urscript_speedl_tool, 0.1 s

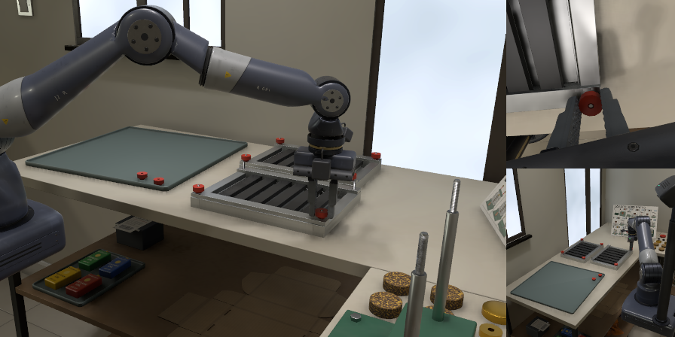R 140 395 952, 0 100 0, 95 0 -30, 25. Base. Camera 445, 0 31 95, 100 -1 0

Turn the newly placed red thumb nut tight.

speedl(in_tool([-0.004, -0.005, -0.009, -0.03, 0.00, 2.08]), a=5)
rq_move(218)
set_base([0.000, 0.000, 0.00])
